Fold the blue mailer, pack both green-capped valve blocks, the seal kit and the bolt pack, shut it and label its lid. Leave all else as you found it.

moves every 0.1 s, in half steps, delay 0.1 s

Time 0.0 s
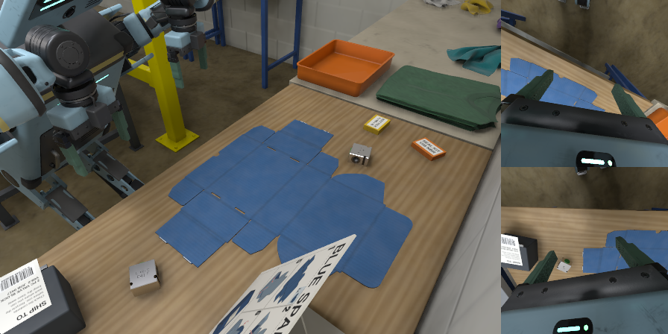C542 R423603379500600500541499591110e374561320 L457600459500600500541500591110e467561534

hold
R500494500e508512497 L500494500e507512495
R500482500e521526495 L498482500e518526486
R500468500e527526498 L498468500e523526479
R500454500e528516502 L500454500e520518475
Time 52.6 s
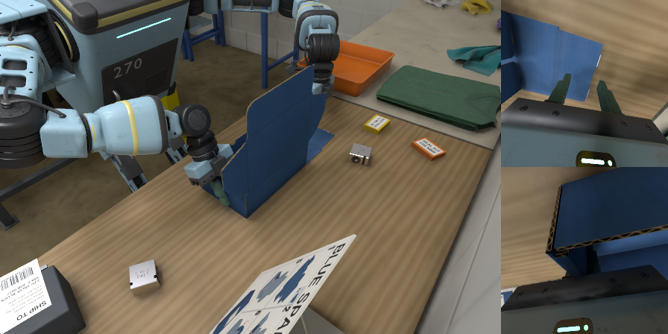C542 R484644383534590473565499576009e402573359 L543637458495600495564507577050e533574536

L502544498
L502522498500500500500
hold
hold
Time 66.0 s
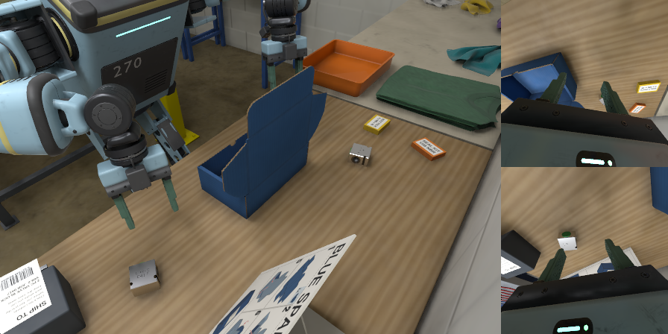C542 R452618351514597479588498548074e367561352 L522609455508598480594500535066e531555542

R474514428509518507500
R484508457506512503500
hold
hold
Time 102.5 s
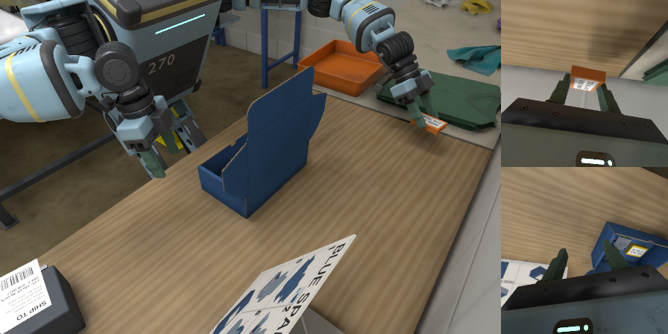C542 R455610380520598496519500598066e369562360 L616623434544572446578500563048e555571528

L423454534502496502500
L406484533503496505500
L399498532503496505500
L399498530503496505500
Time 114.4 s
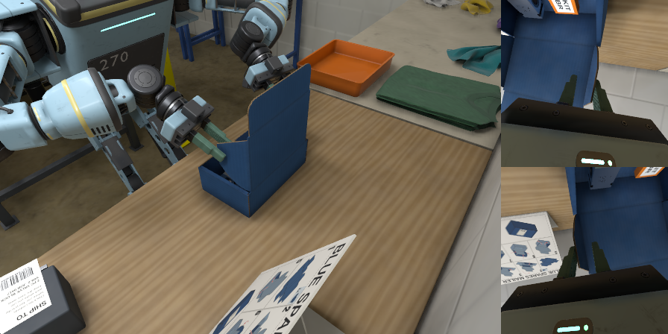C542 R487605383576550458548500588028e376581370 L523604424553550432579500561029e519577535

R505496507498530500492 L491496493500470498492
R505496509500530500500 L491496493500470500500
R505498509500530500500 L493498493500472500500
R503498505500520500500 L495498495500482500500
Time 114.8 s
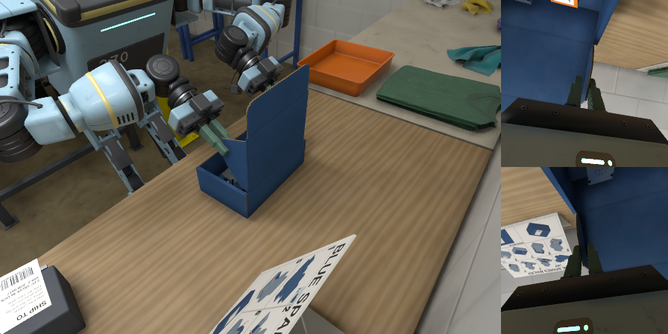C542 R487605384566550444565500576013e387582374 L522604423566550444565500576012e517578523

hold
hold
hold
hold
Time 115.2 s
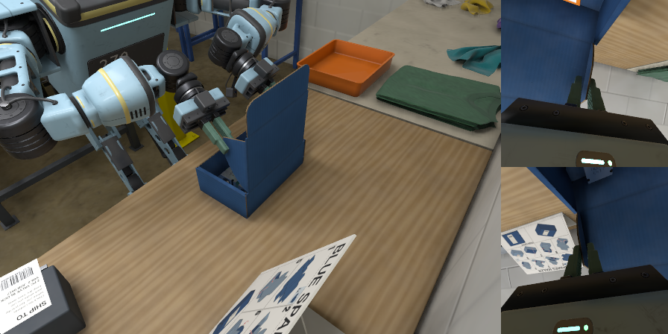C542 R488605385559550437573500568013e391582376 L522604423571550452556500583012e516578519

hold
R502500502
hold
R502500502
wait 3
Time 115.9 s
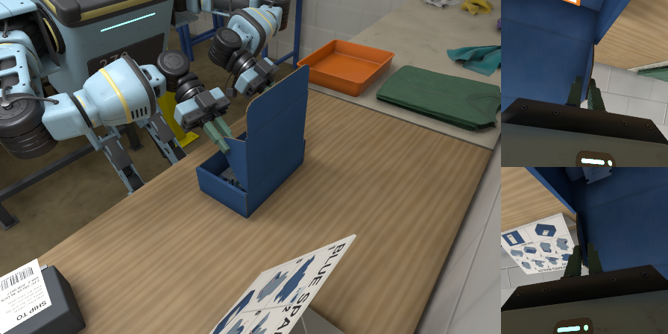C542 R488605385559550437573500568013e392582376 L522604423571550451556500583012e516578519

R496500497500500500497 L501500504500500500497
R492500497 L501502508
R487508504500500498497 L494508511498500500497
R482516512 L486516514
R482522516504500499497 L482522516496500499497
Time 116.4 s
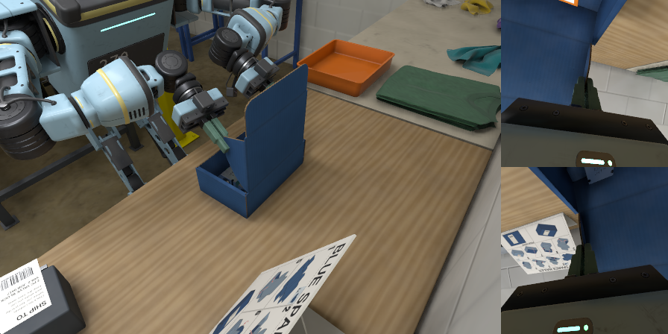C542 R487605385559550437573499568003e390582376 L521604424572550451556500583003e516578520

R482524516506498501500 L482524516494500497500
R482532516507498505500 L480532515494502497500
R484536516509498507500 L480536513494502497507e504484503
R486538516511498508500 L480540513494502497500e504436486
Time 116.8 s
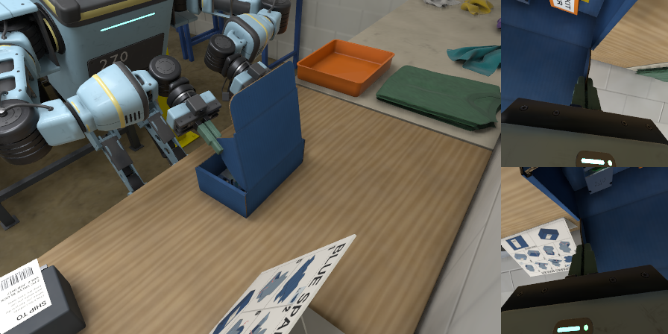C542 R483609388561549438572496569002e388585375 L518607427574543448557503582003e516582522

R488538512509498507507 L484542510494502497500e500410474
R491538509509498509500 L487542508492502497500e488404458
R493536507509498509500 L493540507492502499500e480412455
R498522502 L499526504496502501500e484444471
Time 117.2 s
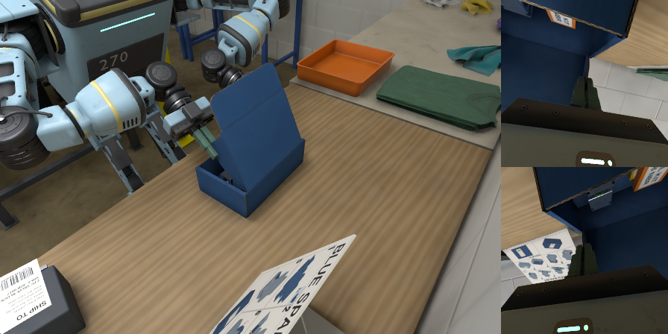C542 R479615392561555442572494569004e386588375 L514614430576535445557504582003e515565516

Le493480489
L504510501
hold
hold
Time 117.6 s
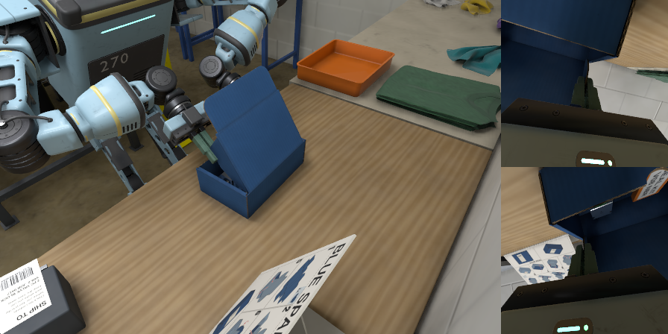C542 R479618392561557444571493570003e385591375 L514616430576534444557505582003e513558512

hold
hold
R500500498498502502517
hold
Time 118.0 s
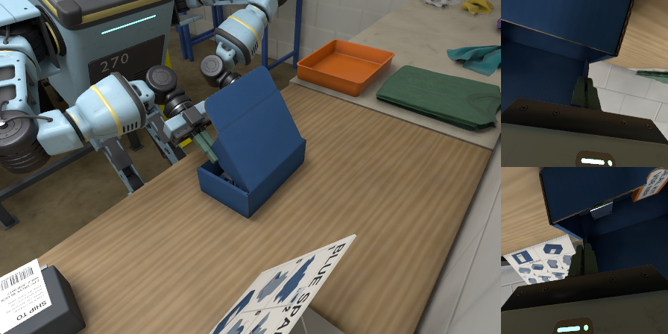C542 R479618392560557444571493570003e385590375 L514616430576535444557505582003e513558512

hold
hold
R497496504
R476474525504502501500
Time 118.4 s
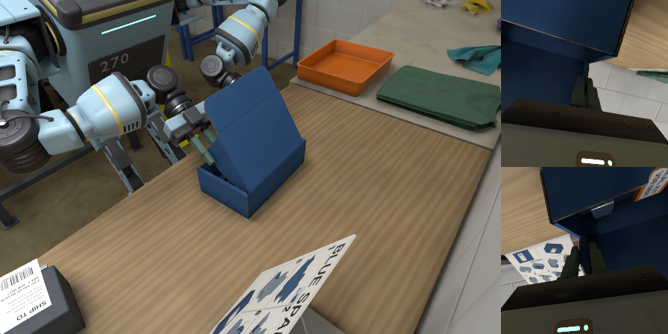C542 R479618392560557443572494569020e385590375 L514616430576535444558505582003e513558512

R455452544510504501500e505458493
R456446542518510503497e509440491
R468454530526516502500e514442498
R479462523532520502500e510450497
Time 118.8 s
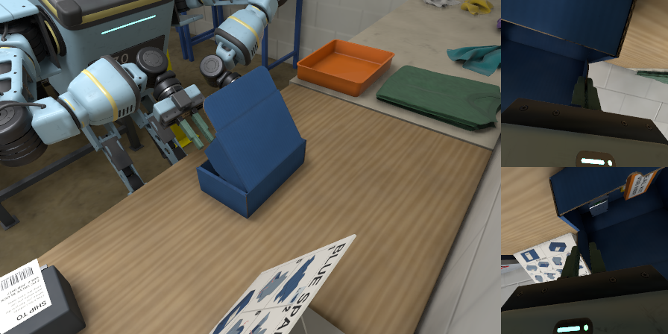C542 R472610399557561445574490566017e386583373 L514616430575535444558506582003e513558512

R481466520532520502500e508456499
R483466518532520502500e504466499
R483468518532520504500e506468501
R488464516530520504497e502460498
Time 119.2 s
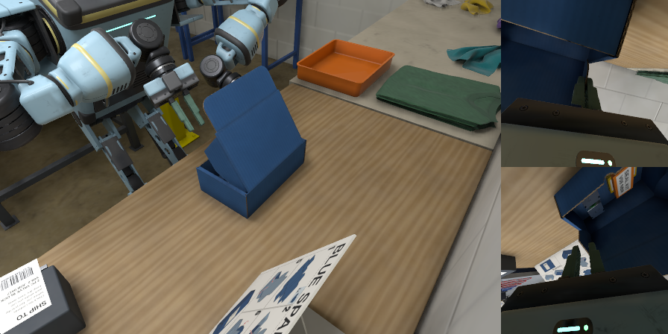C542 R467602403549574454583477551017e388574373 L514616430575534444558506581003e513558512

R492462513528522502500e502454500
R499460510528524502500e505450505
R505456507526526504503e513450510
R512454504523528505500e514446512
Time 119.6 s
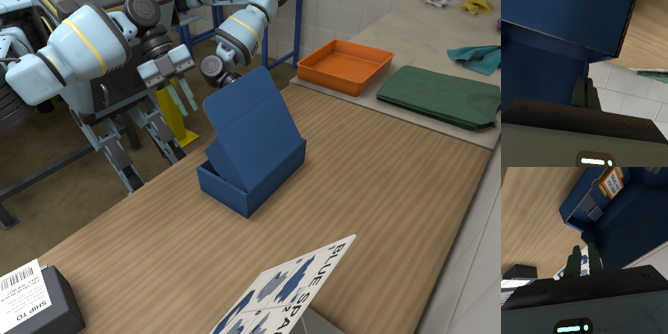C542 R465595406542583462589471534014e389564373 L514616430576534444558506582003e513558512

R514454502523528505504e514444514
R514452502523528505500e512444516 Le502500502
R514452502522528505506e514452518
R518456501522528505500e514460518
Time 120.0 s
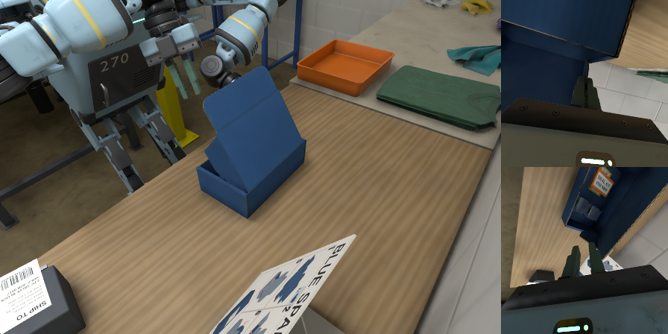C542 R468584407530591472595471506018e392552377 L514616430575534444558506581003e513558512

R520460499522528505500e517464521
R527470492520530505500e521474521
R532480486517530506504e527478524
R539492481515532506500e533484527
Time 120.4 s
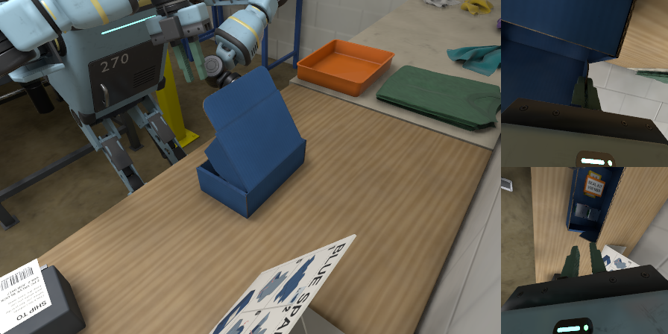C542 R472575406521596481595475481020e396545381 L514617430576534444558506582003e513558512

R543496480513532506503
R545500478513532506500
R547498478513532506500
R547502478513532508500
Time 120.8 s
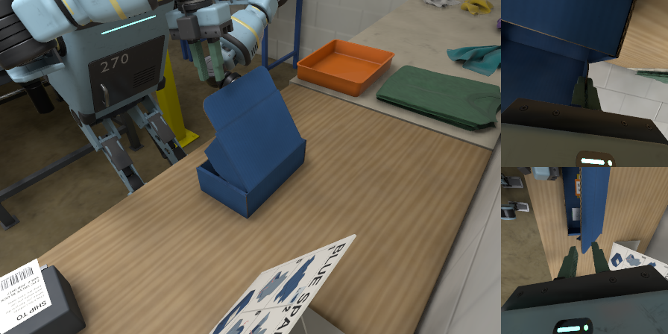C542 R480574403513598487590483460027e404543387 L514617430576534444558506582003e513558512

R545510480513530508503
R538538485513524510500
R532560488511516510500
R519548495507508507500
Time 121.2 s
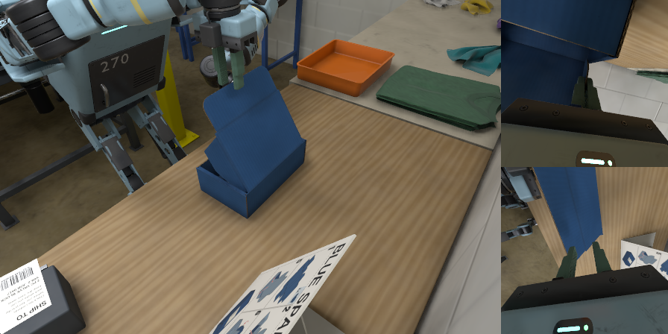C542 R491577398503600497578496437030e415545397 L514617430576534444558506581003e513558512

hold
hold
R500500498
R498504500500500500504
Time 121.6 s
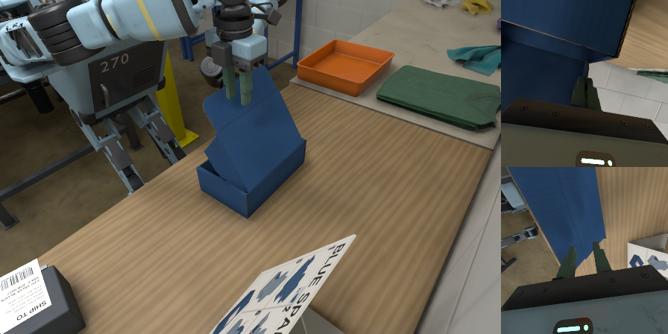C542 R493583398500600500576500435030e418548399 L514617430576534444558506581003e513558512

R491516509
R481532518500500500514
R479542517
R484546512500500500512
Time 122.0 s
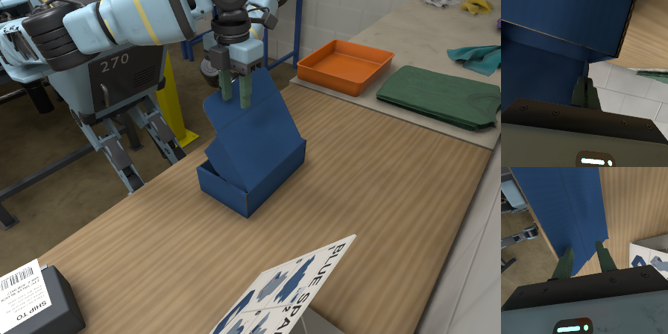C542 R491587400500600500576500435048e416550396 L514617430575534444558506581003e513558512

R495554503
R505558497
R512560488500500500500
R516554484500500500496
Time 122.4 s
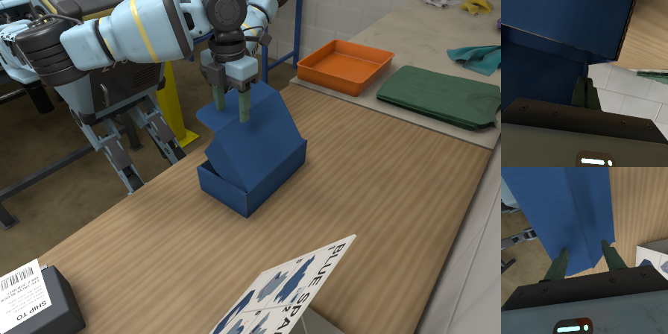C542 R489594402500600501576501435060e414555392 L514617430575535444558506581003e513558513

R512538488491500493500
R507522493482500481496
R505510497477500475500
R505508497476500470496
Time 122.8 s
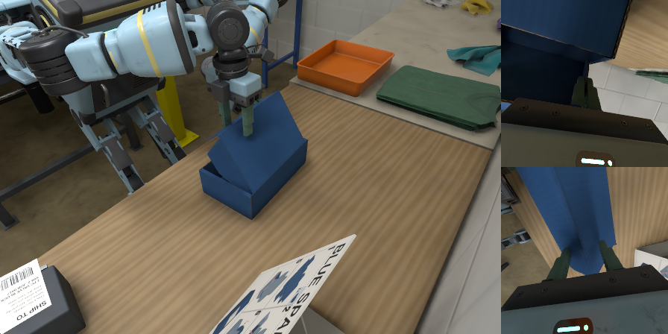C542 R491602399505600496576494435053e412558390 L514617430576535445557505582003e513558512

R505508495477500475500
R505506495481500479496 L496500499498502500500
R505508495484500482500
R505506497486500484496
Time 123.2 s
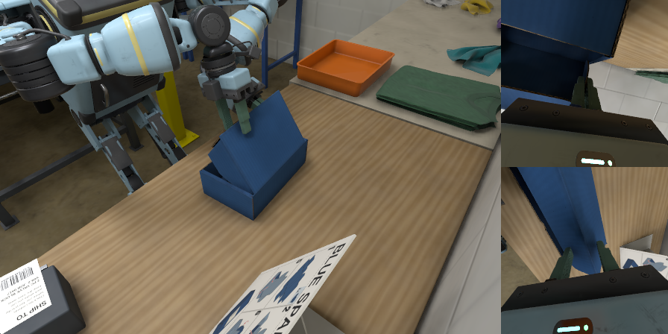C542 R491603399522596481572471438046e406557385 L514617430576535445557505582003e513558512

hold
R505504497497500495496
R505504497498500498500
R503504496498502500496 L496500499
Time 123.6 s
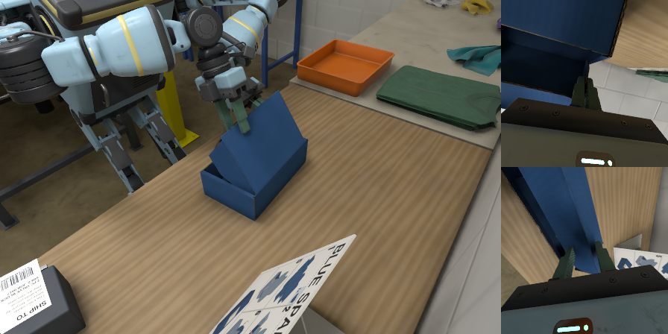C542 R492603399529592475570462440039e404557383 L514617430576535445557505582003e513558512

hold
R502504498500500500496
hold
R502504498500500500496
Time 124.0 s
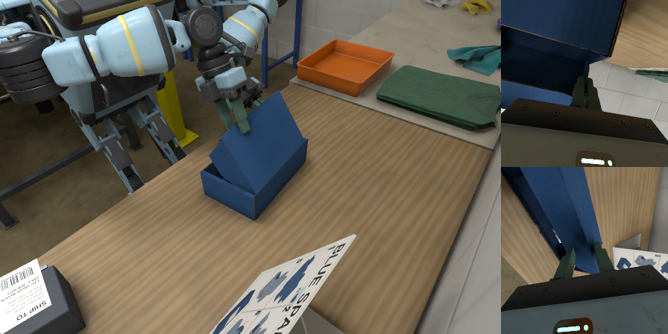C542 R492603399529592475570461440036e404557383 L514617431576534445557505582003e513558512

L496500499498502502517
R500504500500502500496
hold
R502506502
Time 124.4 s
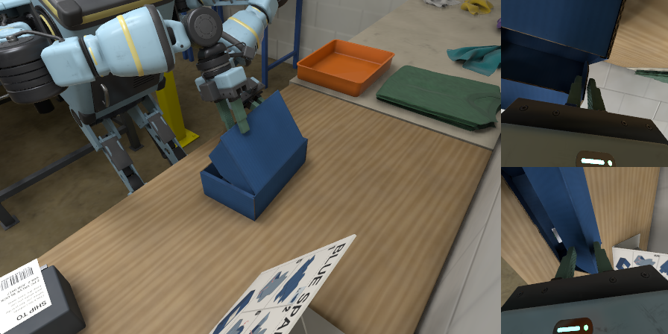C542 R492603398529592474570461440033e404557383 L514617431576534445557505582012e513558512

L494494501
R502506502 L472482524
L453472548500500502500
R500508502498500498496 L466472554507502509500
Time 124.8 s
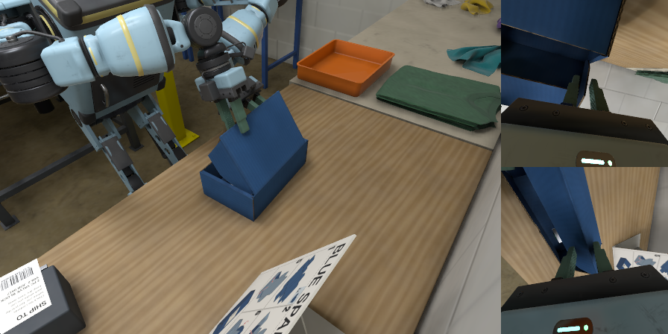C542 R492603399529592475570461440032e404557383 L512616433576535444558505582020e513558513

R500510502497500495509 L496482546516504516500
R495516505491502491500 L521492535521504521500
R490522511484502484500 L535496527523504525503
R486528514481500477500 L539496522523504525500
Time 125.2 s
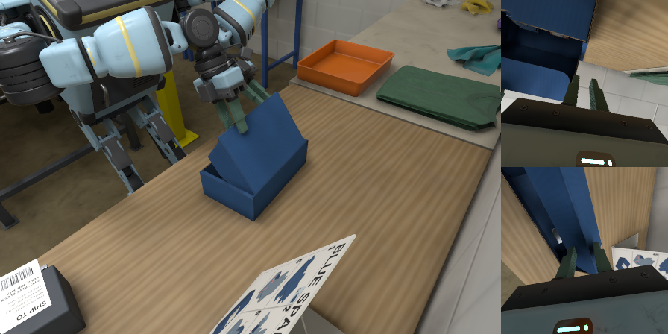C542 R491604399533590471568456441032e403558382 L509611442570547446559504581020e516551523

R486532514479500475500 L539496522523506525500
R488534514479500475500 L539496522525506526500
R488534512479500475500 L539494522525506526500
R490534511479498475500 L537494521523506525500e495474538
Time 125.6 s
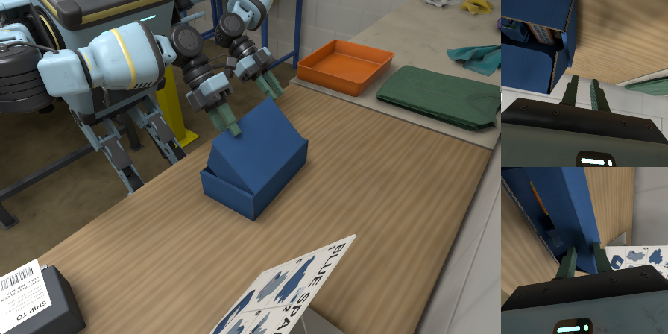C542 R487610402547578458559437449032e399561379 L517610447557568454562501579023e517545537

R491534509479500477500 L535494521521504523500
R493534509479500477500 L522494513514502514500
R495532507481500479500
R497518504490500486500
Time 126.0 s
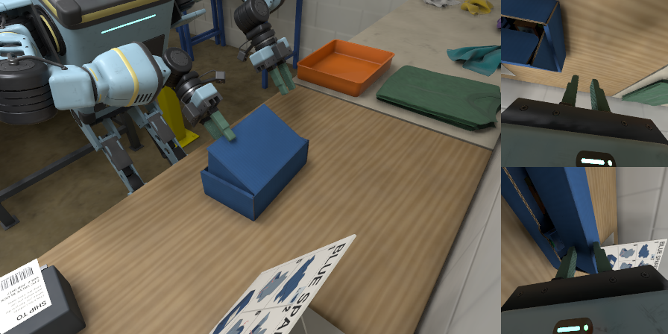C542 R485616405560561448546421460032e399566379 L524609451544582463564500577023e516541543

hold
hold
R502502500505500507500e504488503
R502502500510500512500
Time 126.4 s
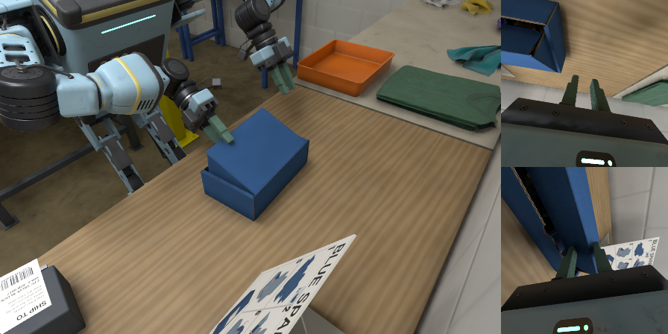C542 R484619405563555445541416464032e399569379 L524609451544582463564500577023e516541543

R502500500514500516500
R500500500516500516509
R498504502517500521500
R494506503523502525512
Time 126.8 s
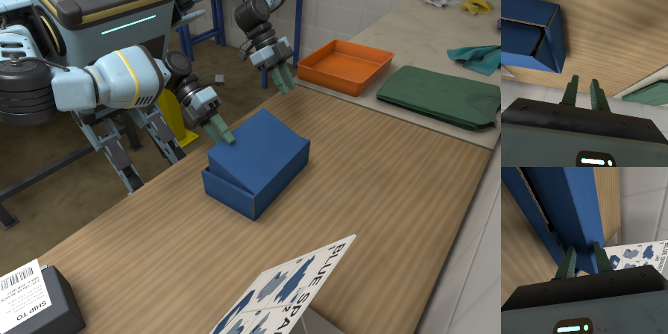C542 R484618406557566451550425457041e399566379 L524609451544582463564500577023e516542543

R491510507524502528500
R486510510524500528513
R482518516526500530500
R482520516526500530506
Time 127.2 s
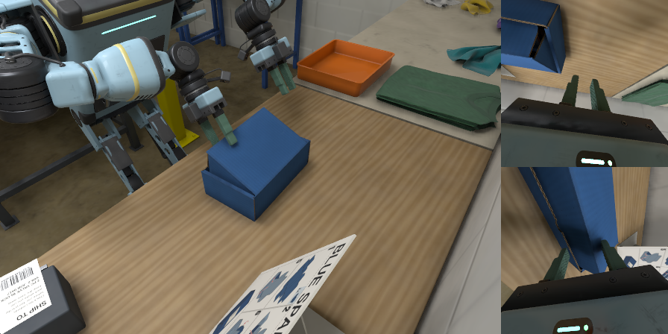C542 R482620407542583463563444446066e399564379 L524609451544582463564500577023e516542543

R484528516526500530500
R486530512524500528500
R491530509519500523500
R493530505514500516500
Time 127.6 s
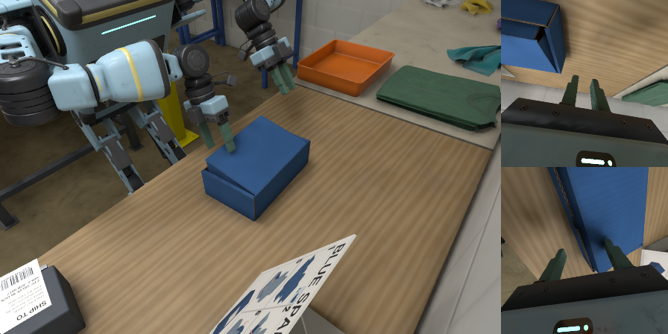C542 R479624410525594478571466438072e400567380 L524609451544582463564500577023e516542543

R497526504509500509500
R500522500
R500514500
hold
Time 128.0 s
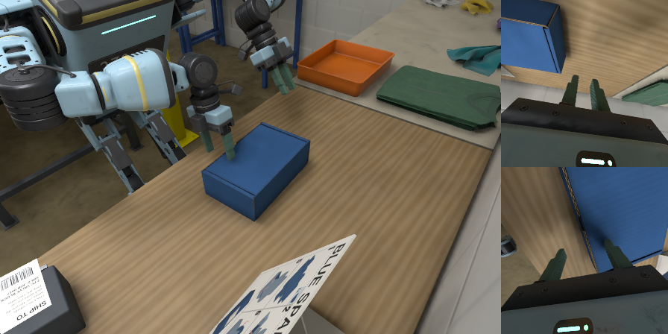C542 R478630411516598487574479436072e402570380 L524609451544582463564500577023e516542543

hold
R500468500e500476500
R500432500500500500497
R502410500
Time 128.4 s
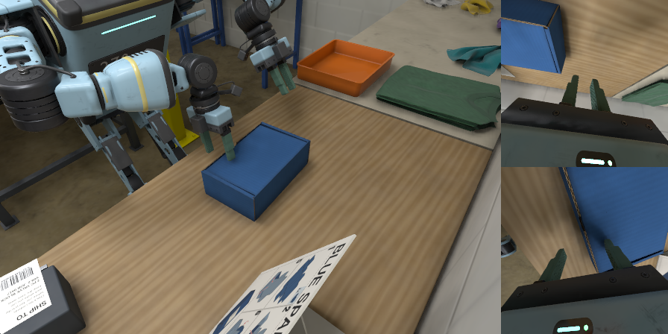C542 R478629411516598486574479436072e402568380 L524609451544582463564500577023e516542543

R498418500 L500500502
R500450500
R500482500
hold
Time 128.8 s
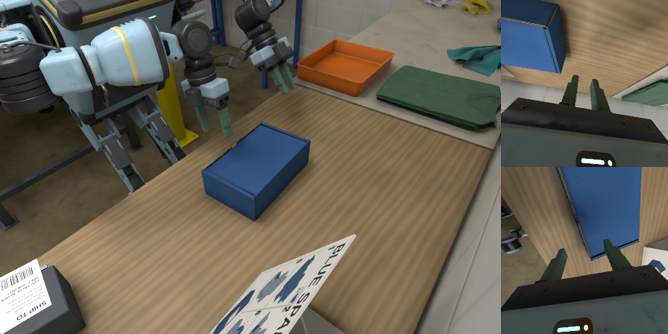C542 R478613411516598486574479436069e401560380 L524609451544582463564500577023e516542543

hold
hold
B500495500
B501487500
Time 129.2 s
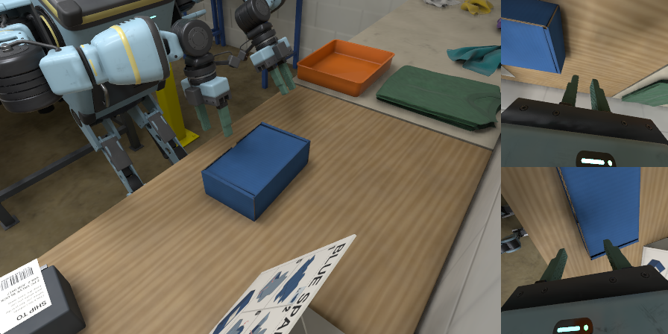C542 R478612411516598486574479436069e401560381 L524609451544582463564500577023e516542543

B501479500
R497502494 B501476500
B501478500
B501485500
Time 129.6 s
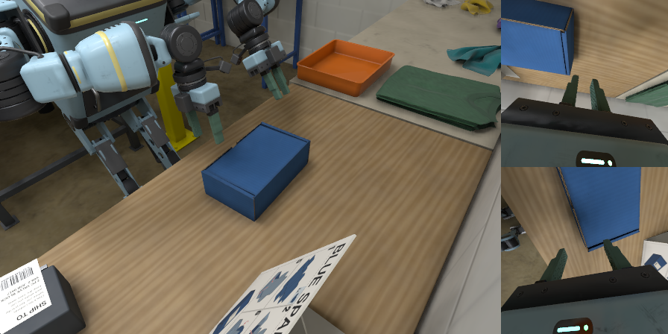C542 R472612403516598486574479436069e396560375 L518609444544582463564500577023e511542537

hold
hold
hold
hold
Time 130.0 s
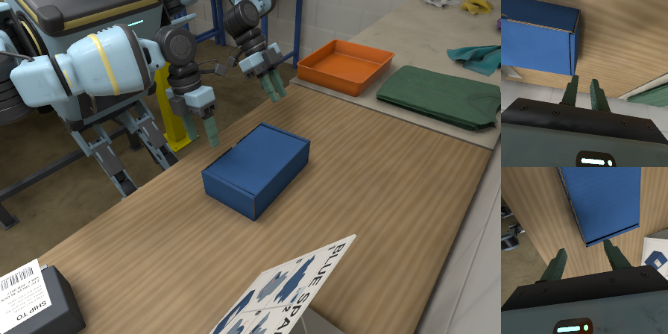C542 R471612401516598486574479436069e394560371 L517609442544582463564500577023e509542534

hold
hold
L500500500
hold
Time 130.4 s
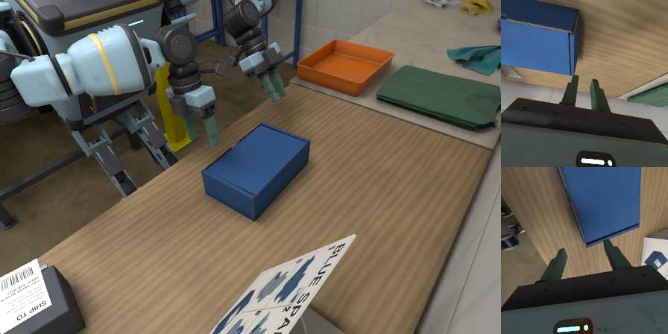C542 R471612402516598486574479436069e394560372 L517609442544582463564500577023e509542534

hold
R465504473499498490497 L504502472509500511500
R431508446497494479500 L510502447519500521500
R415510429498492473495 L508500430523500525500
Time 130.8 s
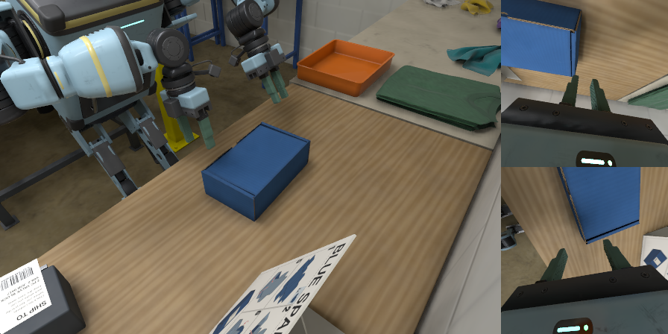C542 R466613398521597485573474437066e391561369 L518609439539586467564500577023e509541532

R415508431500492474494 L506500430523500525500
R418506436499494476500 L507500434522500527500
R420506438497494477496 L509500439520500527500
R422508438497494477500e359516494 L508500441519500523500
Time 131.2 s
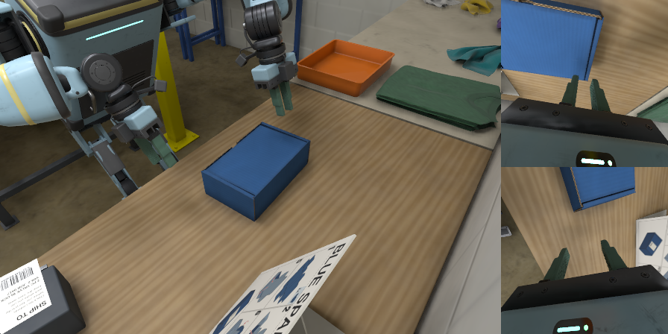C542 R451614385538591485571461441060e360566358 L519609426524595481565499576023e506543512

R425508441497494477497 L508500445517500521500
R424508441497492477500 L503498462512498514500
R420508438499492478496 L502502486505498507500
R418504438497494475500
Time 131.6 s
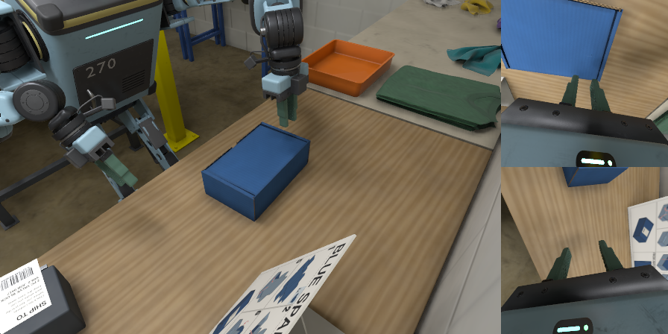C542 R432616370556582486565446446049e330569359 L520609414508600494564500576023e500549494

R416504438497494475497 L504498503
R416506436497492475500
R416506434497492475497
R422506440499492476500e419496561
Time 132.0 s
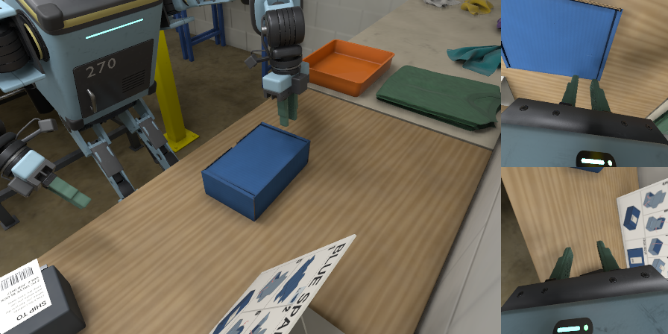C542 R414617357571570488557434450043e301570371 L520609415508599493564500577023e499550493

R431504448499494478500e438502552
R436502451497494479496e453506544
R438500451497494481500e460508539
R436504451499494482500e469518534
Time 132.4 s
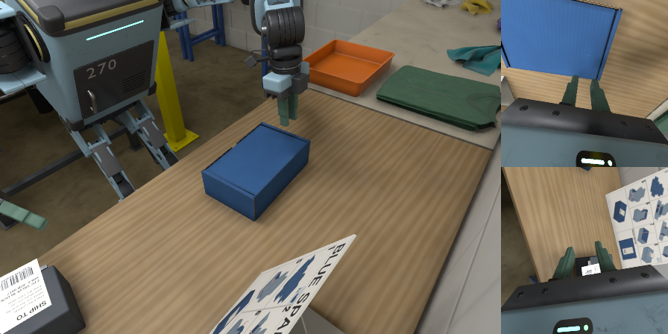C542 R399617345581557490547425454039e287570383 L520609415508599493564500577023e499550493

R436504453497494479497e475528533 Le502504500
R434502450497494477500e480538529
R449500461497494481500e490528517 Le498494500
R474504482e497514506
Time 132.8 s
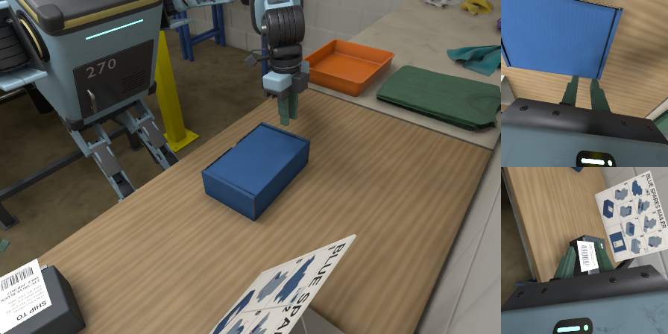C542 R386618335588546491538419456036e282575390 L520608415508599493564500577023e500550494

hold
hold
hold
hold
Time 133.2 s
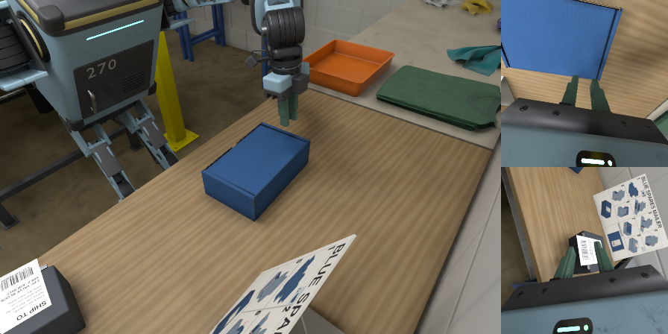C542 R383618333590543493536417457036e281577391 L520609415508599493564500577023e499550493

R503530490493502493500
R510558483486502488497
R524552475487502490500
R536528475495502495495
